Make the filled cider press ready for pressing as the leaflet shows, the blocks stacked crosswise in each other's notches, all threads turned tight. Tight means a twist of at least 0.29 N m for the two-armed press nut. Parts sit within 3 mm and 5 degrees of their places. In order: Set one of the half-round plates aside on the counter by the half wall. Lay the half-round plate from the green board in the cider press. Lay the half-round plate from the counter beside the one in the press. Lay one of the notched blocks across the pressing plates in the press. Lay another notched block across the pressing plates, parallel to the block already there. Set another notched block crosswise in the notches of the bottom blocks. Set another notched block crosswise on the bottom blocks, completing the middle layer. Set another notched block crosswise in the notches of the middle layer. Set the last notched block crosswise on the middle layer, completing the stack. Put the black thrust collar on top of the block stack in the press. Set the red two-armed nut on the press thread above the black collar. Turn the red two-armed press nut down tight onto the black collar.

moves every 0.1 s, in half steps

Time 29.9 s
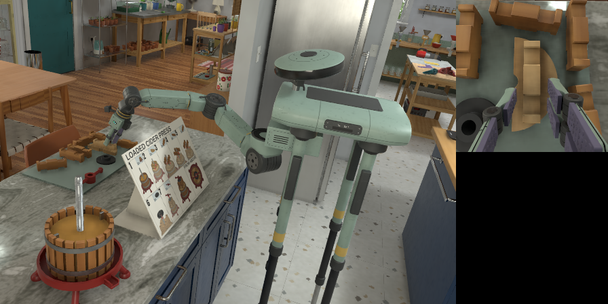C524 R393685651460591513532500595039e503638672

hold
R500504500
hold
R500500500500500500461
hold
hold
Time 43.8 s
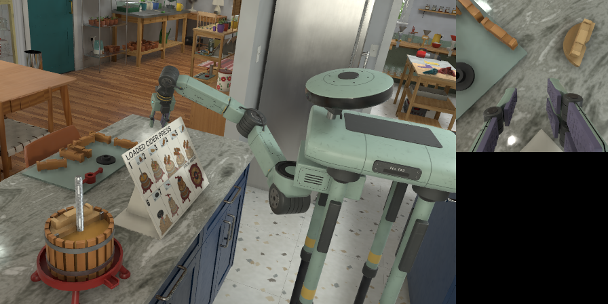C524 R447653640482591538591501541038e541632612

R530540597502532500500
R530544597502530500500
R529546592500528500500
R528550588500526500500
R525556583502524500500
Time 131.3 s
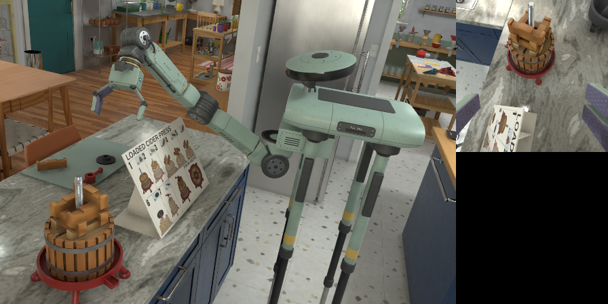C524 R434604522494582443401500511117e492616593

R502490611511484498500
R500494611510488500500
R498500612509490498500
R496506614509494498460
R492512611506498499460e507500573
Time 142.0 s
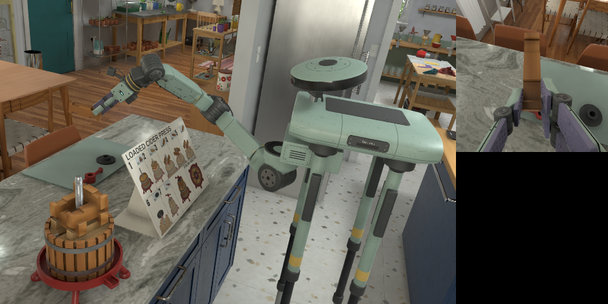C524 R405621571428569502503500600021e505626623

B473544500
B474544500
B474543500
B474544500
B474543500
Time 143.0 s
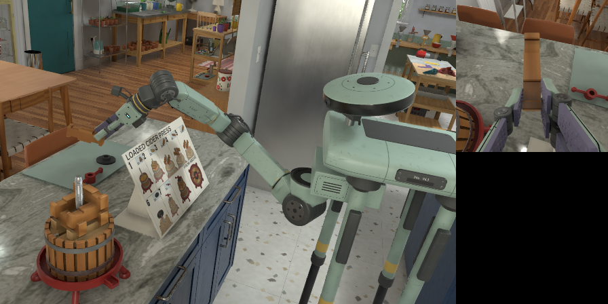C524 R422621521428569502504500600021e521626573

B483528500
B485525500
B487522500
B489518500
B492514500
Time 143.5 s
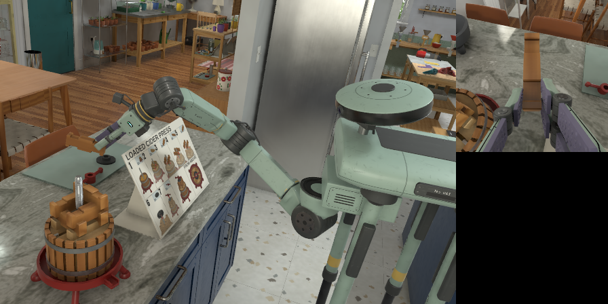C524 R427621506428569503504500600021e526626559

B494510500
hold
hold
hold
hold
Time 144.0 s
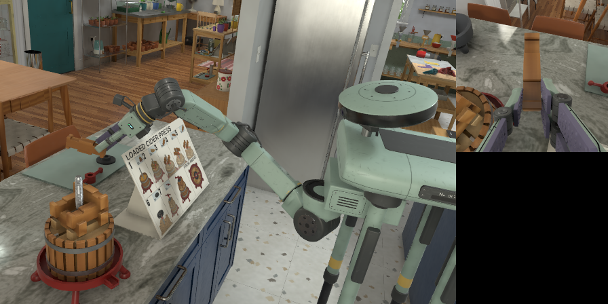C524 R428621504428569502504500600021e527626556

hold
hold
hold
R502486482500498500500
R505472460500494498500e480496469
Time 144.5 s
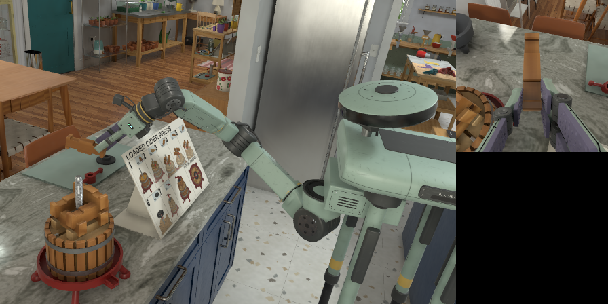C524 R428620503428569502503500600021e527626555

R508458434500492498500e467492446
R508456416499492496500e470478432
R509454404501494496500e477460419
R508456397501498496500e479460407
R506464397499506496500e474472394
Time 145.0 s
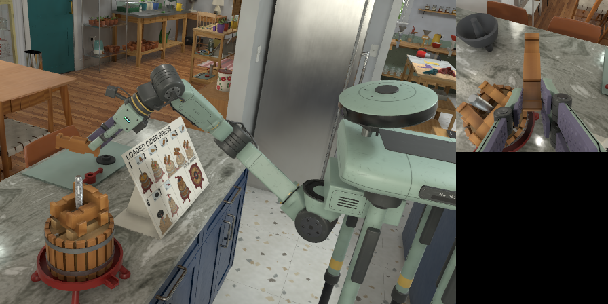C524 R430608480431572498497500600021e520619536

R507472393499514494500e478474376
R507482391501522494500e490470367
R509490393501528496500
R512504400499534496500
R513520411499538496500
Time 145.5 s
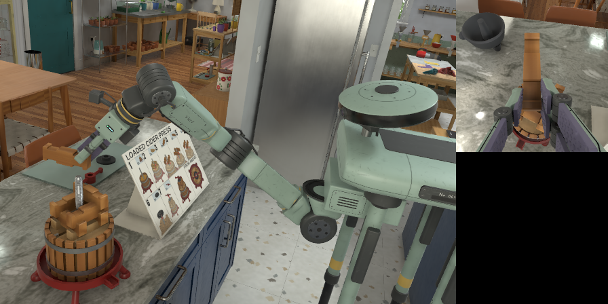C524 R433605452437577512519500598021e518612499

R518536426498538498500
R519548443498536498500
R511554468498530498500
R500554492498526498500
R482552519498524498500
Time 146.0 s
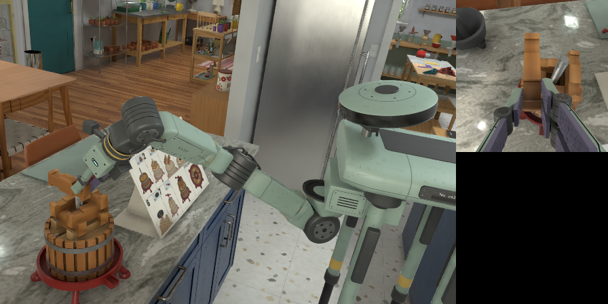C524 R436617439446579529548501588021e520616480

R472552533498522498500
R475546529498514498500
R484536519
R494520509
hold
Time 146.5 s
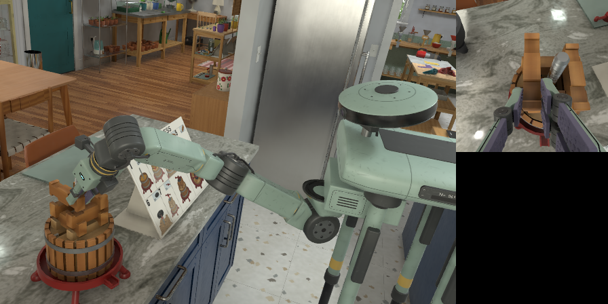C524 R431628445450580534557500582021e516621483

hold
hold
hold
R500508502
R501518504
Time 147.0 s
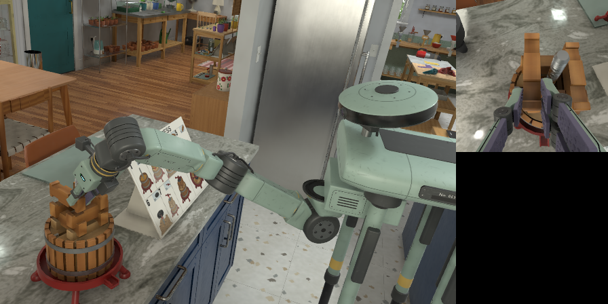C524 R431629446450580534557501582021e515621484

R501524504
R500524502
R500520500
R500514500
R500508500
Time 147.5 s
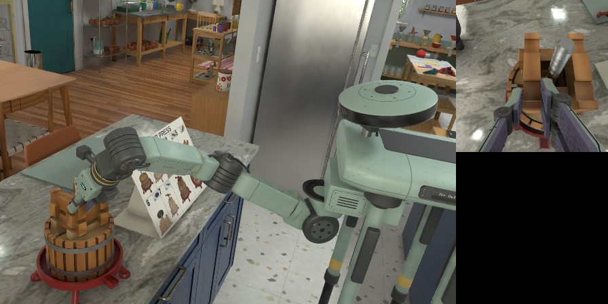C524 R431634446450580534557501582021e513624488

hold
hold
R500502500500500500510
hold
hold
hold
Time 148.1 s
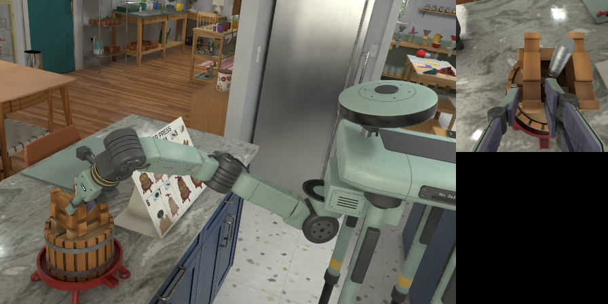C524 R431634446450580534557501582031e513624489

hold
hold
R507482495
R515462489
R521452488500498500500
R522456493500496500500
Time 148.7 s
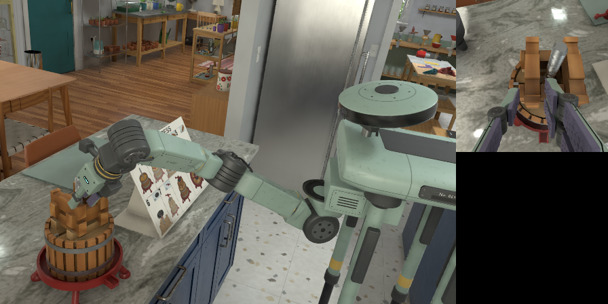C524 R434628444450580534557501582031e515621485

R525470509498494498500e501490523
R530484529498490498500
R539494556498486498500
R545498577498480498500
R542500591499476496500
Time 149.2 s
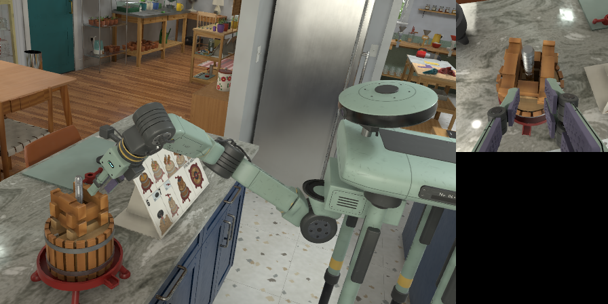C524 R443623454447581527547501588031e513620506

R536500600499472494523
R529498601498472491500
R524496604498472491500
R521496601500474492500e536510606
R519498602500474492500e544504600
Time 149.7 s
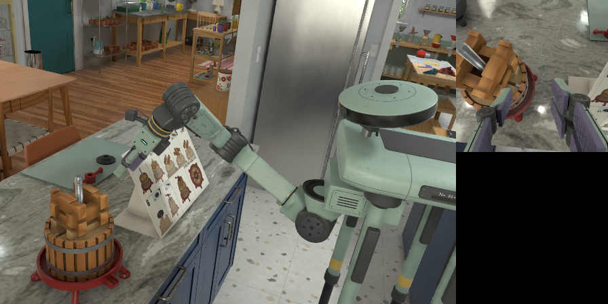C524 R450622481446583512523500597054e518623539

R517496602498476491500e542510587
R516496606498476491500e548508582
R514496603500478490500e552502573
R515494601502480490500
R515494600500484492500
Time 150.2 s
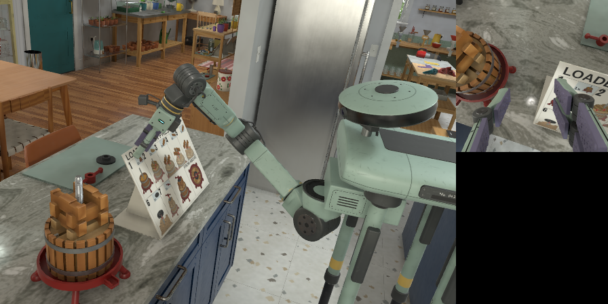C524 R455621509451587500501500600054e531625560

R515496601500486492500e549500548
R514496597501488494500e550494542
R515492589501490494500
R514494577501492496500
R510496557500496498500
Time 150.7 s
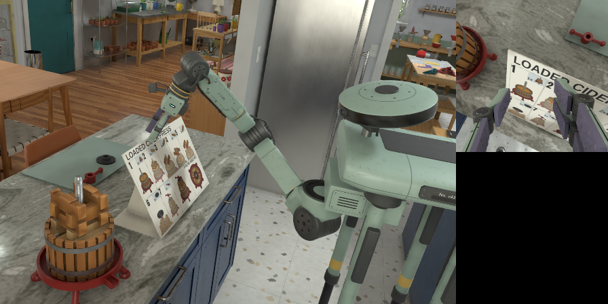C524 R459619533456590495490500599054e542626570

R505498532
hold
hold
hold
hold
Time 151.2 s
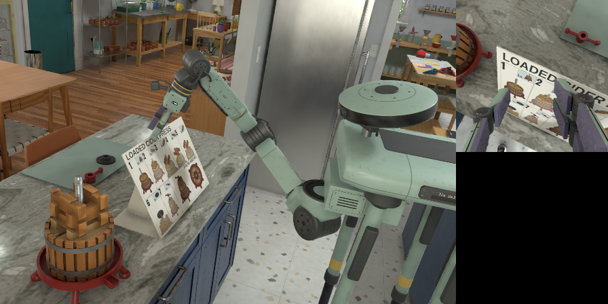C524 R459619537457590495489500599054e543627571

B502498500
R500500500 B506494500
B512488500
B518481500
B524475500
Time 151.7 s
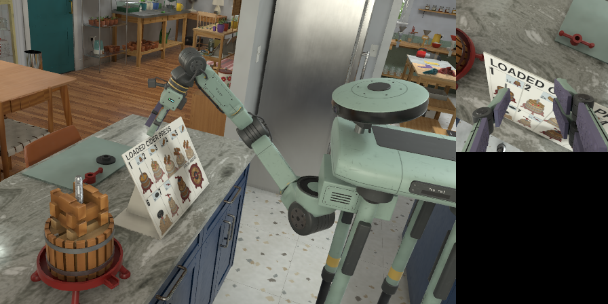C524 R455619544457590496489500599054e540626577

B529470500
B533467500
B537463500
B539461500
B540459499
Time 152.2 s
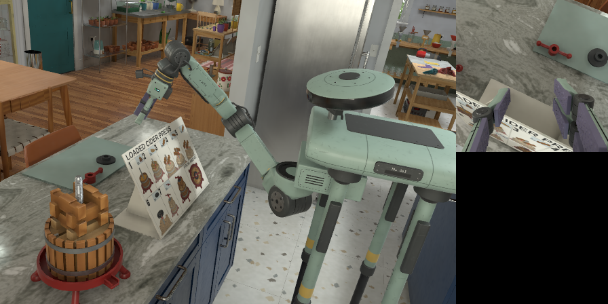C524 R440619567457590495489500599054e526626599

B540459499
B539460500
B538461500
B534465500
B530469500
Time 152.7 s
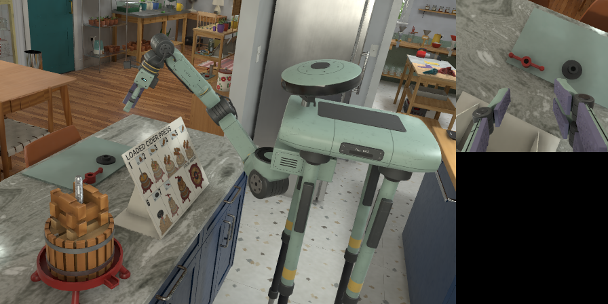C524 R425619593457590495490500599054e510626624

B526473500
B522478500
B516484500
B509491500
hold
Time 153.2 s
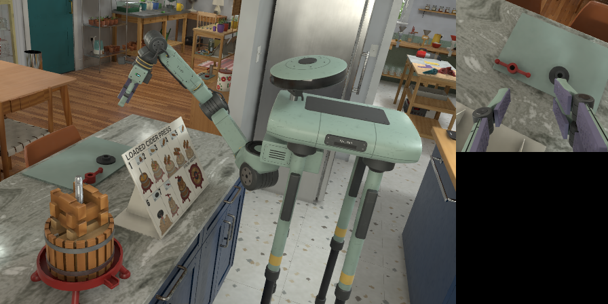C524 R418619603457590495490500599054e502627637

hold
hold
hold
hold
hold
R489508512500498500500
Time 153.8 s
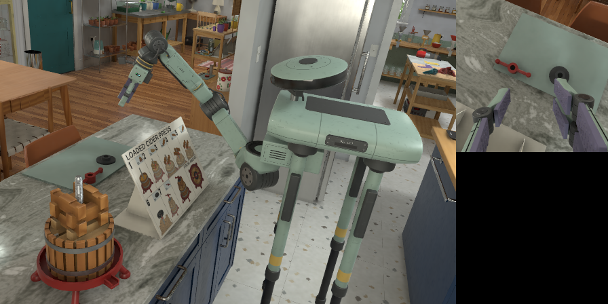C524 R418619603457590495489500599054e503626637

R478520526500496500500
R465540539500494500500
R459556548500492500500
R458568550500488500500e500536518
R459580548500486500500e508532520
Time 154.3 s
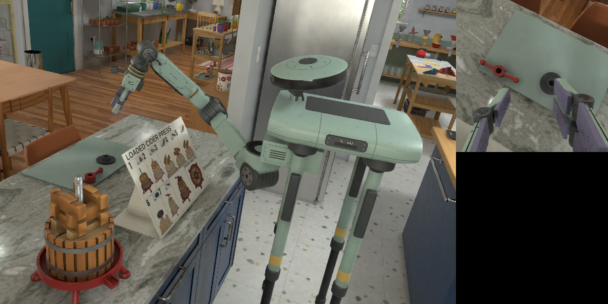C524 R408633615458590492481500598054e501633640

R464586541500486500500
R470588536500486500500
R472590533502486500500
R475594531502486498500
R476596527500488500500
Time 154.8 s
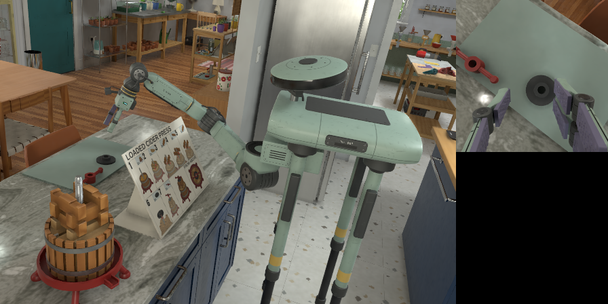C524 R400658624460591487468500595054e502646644

R479592522500490500500
R484586519
R489574514500498500500
R494556509
R497538505
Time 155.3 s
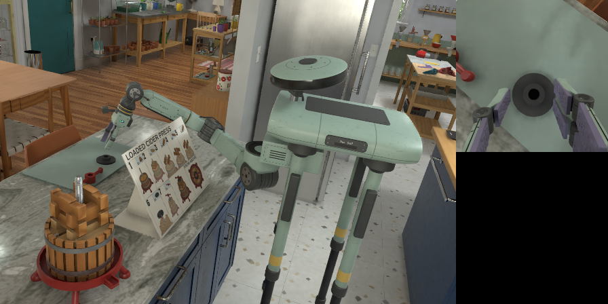C524 R397677628461591485465500594054e503658647

R498520502
hold
hold
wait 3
R500498498
hold
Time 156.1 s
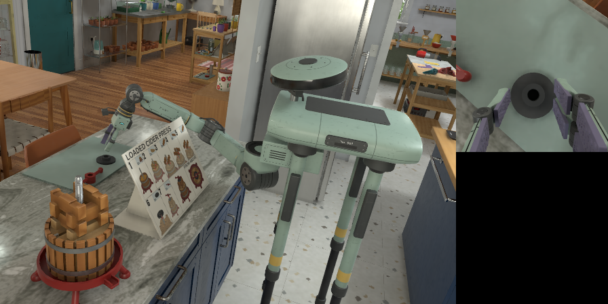C524 R397679628460591485465500594054e503660647

hold
hold
R496506501500500502500
R491512502499500506500
R493522503
R498528502
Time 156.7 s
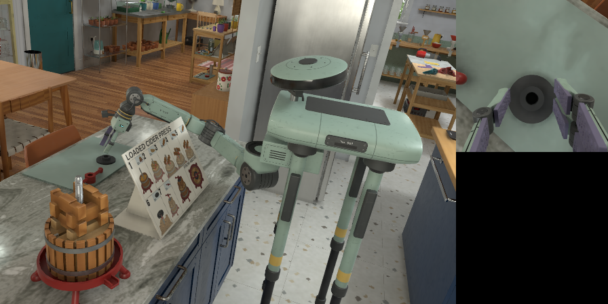C524 R395682628458590485465500594054e504662648

R500534500
R500538500
R500532500e502528500
R500524500e502520500
R500512500e498508500
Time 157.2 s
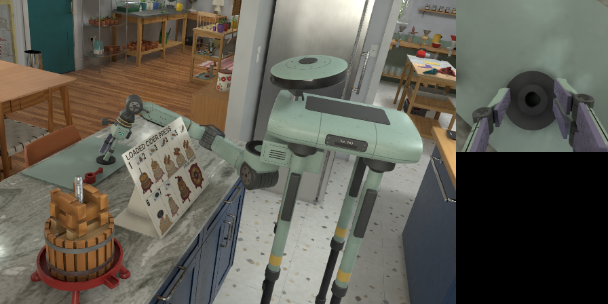C524 R395690628458590485465500594054e505668648

R500504502
hold
R500500500500500500460
R500500500500500500460
R500500500500500500460
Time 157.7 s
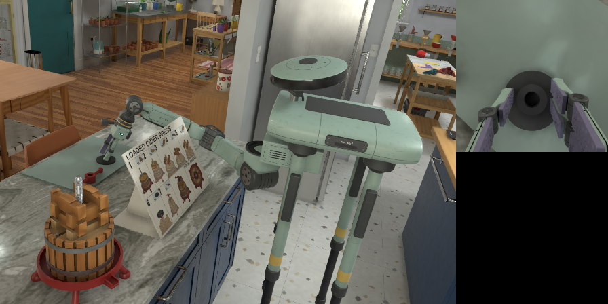C524 R395690628458589485465500594043e505668648

R500500500500500500460
R500500500500500500462
hold
hold
hold
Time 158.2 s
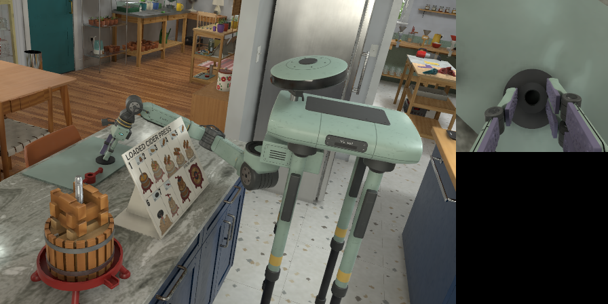C524 R395690628458590485465500594036e505668648

R500500500
hold
hold
R500478500
R500452500
R505426497
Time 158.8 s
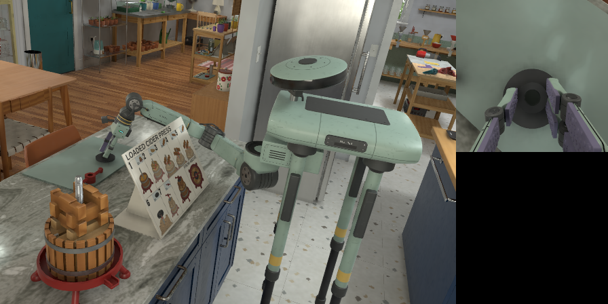C524 R395686628458590485465500594036e504665648

R510410494500498500500
R518402485500496500500
R525398479500496502500
R532394474500496502500
R535394473500494500500
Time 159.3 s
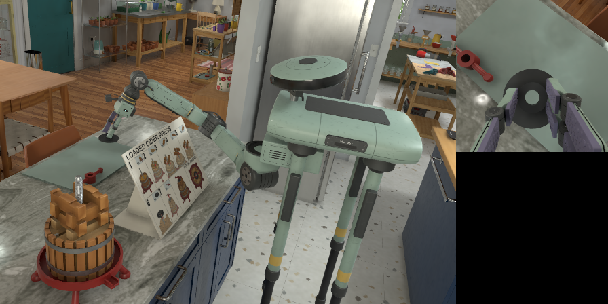C524 R401660624458589483462500593035e504651647

R533398470500494500500
R531398470500494500500
R531400470500494500500
R528398465500494502500e491446476
R525400460500494502500
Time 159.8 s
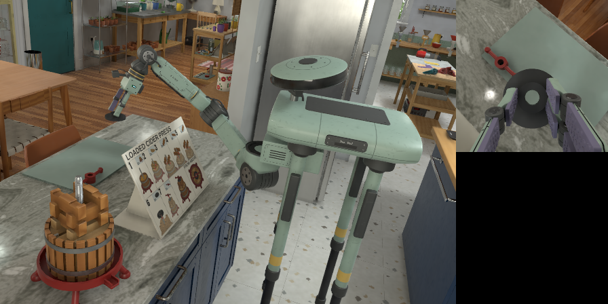C524 R409633616459589481457500590035e503635642

R520398457500494500500
R513402450500494500500
R507408442500494502500
R497418430500496502500
R485428417500496502500
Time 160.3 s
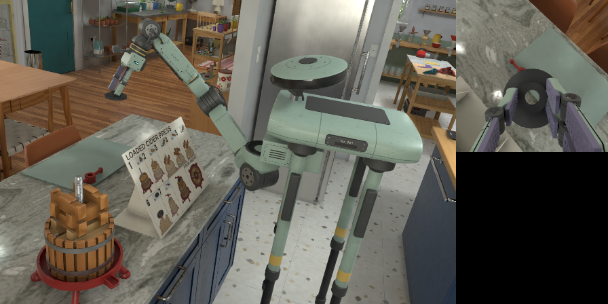C524 R412608601460589478452500588035e498618628

R473446406500494502500
R466462403500494502500
R464476402500496502500
R464484400500496502500e457492417
R467492397500496502500e455502414
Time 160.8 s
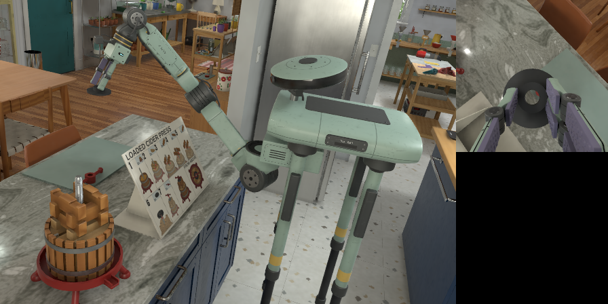C524 R404598575461589476448500585035e488610605

R469498391500496500500e462502412
R476500392e468500419
R483500390500496502500e476502423
R491504390500496502500e482504431
R500506389
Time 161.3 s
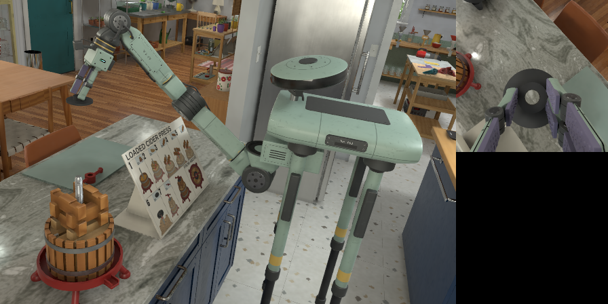C524 R398599545462589475445500584035e480610583

R509506393500498500500
R515506393500496500500
R522506392
R527508395500498500500
R534510393
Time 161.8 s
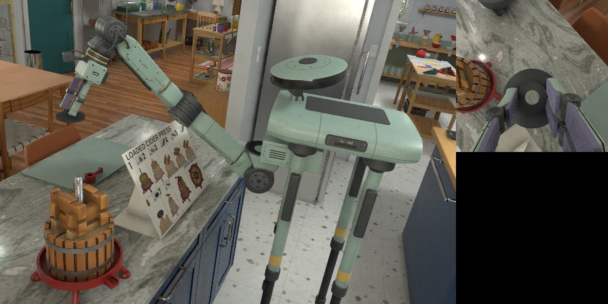C524 R402602516462589475443500582035e478610568

R535510397500498500500
R537510397
R541510398500498500500
R542512401
R544512401
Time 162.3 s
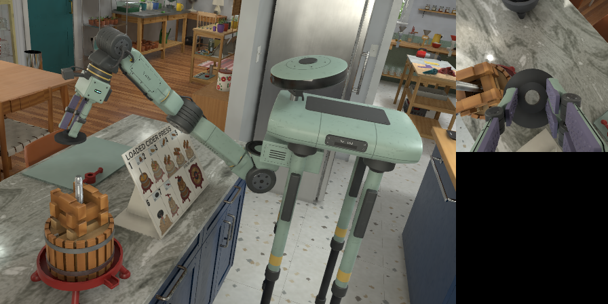C524 R413605488463589475442499582035e480611554

R544514401
R545514405500498498500
R541516415
R537514426
R528516447e507514467
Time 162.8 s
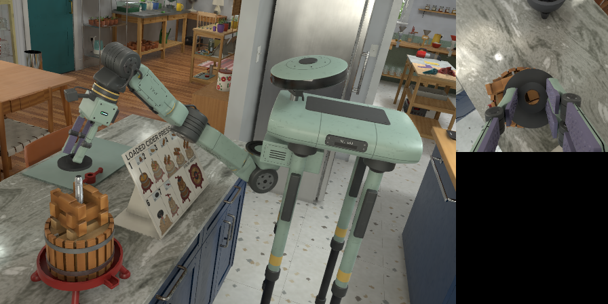C524 R424610464464590475442499581035e485612538

R520514465
R510508482
hold
hold
hold
hold
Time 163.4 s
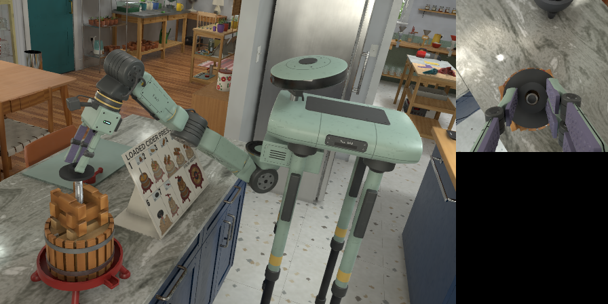C524 R426612459464590475442500581035e485614535

R502502502
R505506503500502500500
R503512503
R502514500
R500522500
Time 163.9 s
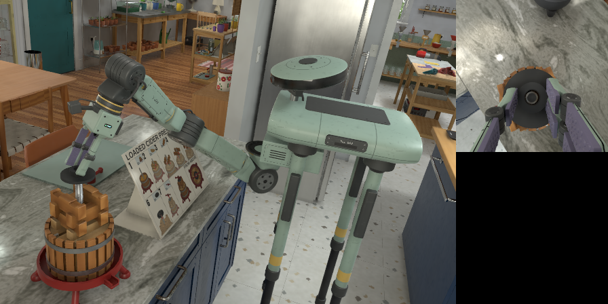C524 R427615460464590475442500582035e483616538

R502528500
R502532502
R500530502
R500528500
R502522500
